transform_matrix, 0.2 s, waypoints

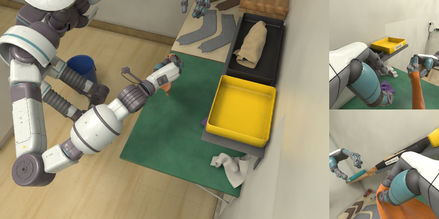R 695 -49 1119, -12 95 -29, 91 22 35, 0, tips 18 47 154, 26 61 154, 6 61 155. L 713 135 1220, -8 -54 -84, -81 53 -26, 50, tips 21 -23 153, 30 -94 154, 6 -93 155. Base. Camera 931 -805 1918, -19 53 -83, 95 32 -1
right matrix: -0.391 0.913 -0.116 0.695 0.225 0.217 0.950 -0.049 0.892 0.346 -0.290 1.119; gripper: 0.000; thumb: 0.018 0.047 0.154; index: 0.026 0.061 0.154; middle: 0.006 0.061 0.155
left matrix: -0.587 -0.805 -0.084 0.713 -0.653 0.532 -0.539 0.135 0.479 -0.261 -0.838 1.220; gripper: 0.050; thumb: 0.021 -0.023 0.153; index: 0.030 -0.094 0.154; middle: 0.006 -0.093 0.155
base: 0.000 0.000 0.000

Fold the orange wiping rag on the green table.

right matrix: -0.428 0.893 -0.138 0.698 0.314 0.290 0.904 -0.057 0.848 0.344 -0.404 1.124; thumb: 0.025 0.077 0.142; index: 0.029 0.044 0.147; middle: 0.007 0.052 0.150
left matrix: -0.515 -0.851 -0.099 0.713 -0.652 0.464 -0.599 0.143 0.556 -0.244 -0.795 1.192; thumb: 0.021 -0.022 0.154
